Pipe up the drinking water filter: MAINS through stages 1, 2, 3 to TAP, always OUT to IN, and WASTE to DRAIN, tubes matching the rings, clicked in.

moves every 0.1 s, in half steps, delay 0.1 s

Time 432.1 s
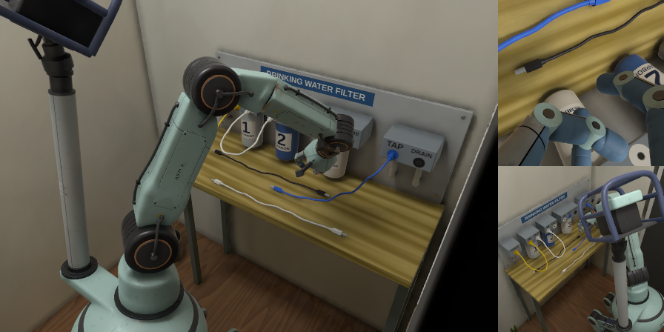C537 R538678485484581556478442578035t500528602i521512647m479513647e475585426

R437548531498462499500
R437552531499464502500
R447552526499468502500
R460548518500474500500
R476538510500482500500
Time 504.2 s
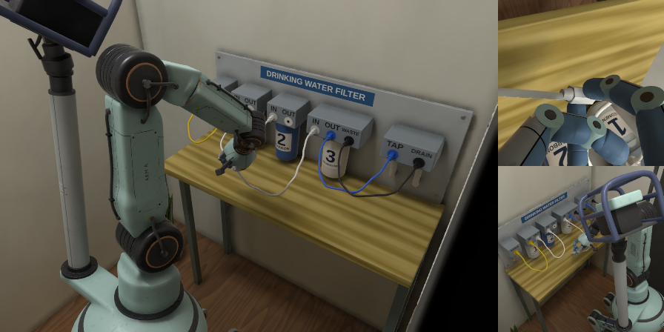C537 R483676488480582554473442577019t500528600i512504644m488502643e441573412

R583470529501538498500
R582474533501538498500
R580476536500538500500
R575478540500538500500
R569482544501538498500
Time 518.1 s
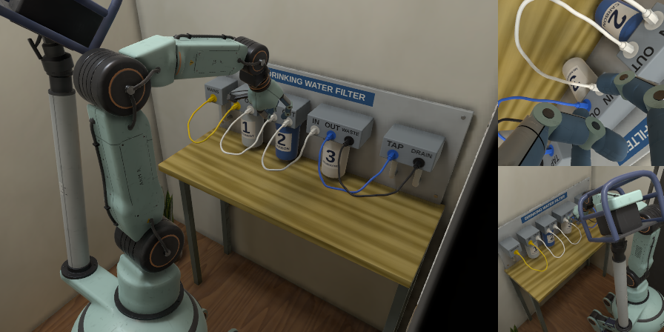C537 R511638492528587541549450571036t500528603i521512647m478512647e435572403

hold
hold
hold
hold
hold
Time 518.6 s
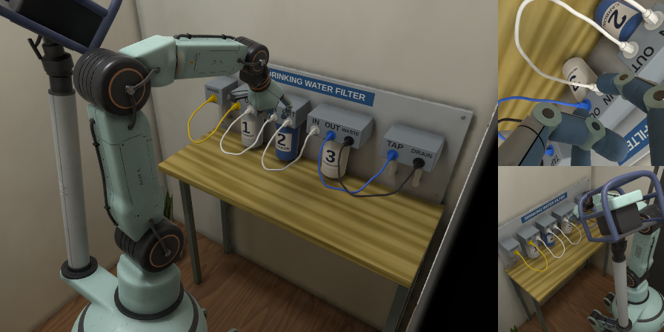C537 R511638492528587541549450571036t500528602i521512647m478512647e435572403

done
